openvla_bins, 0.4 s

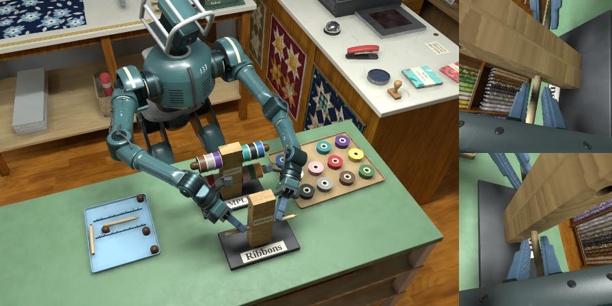R 35 230 1300, 72 65 25, 26 8 -96, 18. L 154 204 1330, -32 91 -28, -14 25 96, 20. Base. Camera 1219, -1 -69 -73

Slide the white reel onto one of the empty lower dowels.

127 128 128 128 128 128 73 128 127 128 128 128 128 73 128 128 128
